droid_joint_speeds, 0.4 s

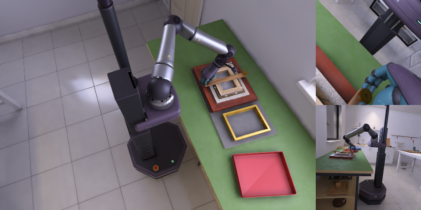R joints -57 78 -66 93 55 95 142, 413 92 917, 0 1 -100, -98 -19 0, 22, tips 15 27 124, 24 65 125, 6 64 125, -10 40 62, -21 40 56. Torso joints 783. Base. Camera -82 -456 1989, 12 43 -90, 94 -35 -4

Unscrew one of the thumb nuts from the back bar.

[-0.63, -0.05, -0.02, 0.40, -0.47, -0.98, -1.36, 0.92, -0.001, 0.007, -0.002, 0.000, 0.000, 0.000, -0.002, -0.001, 0.000, 0.000, 0.003, -0.007, -0.001, 0.000, -0.007, -0.002, 0.000, 0.000, 0.000]
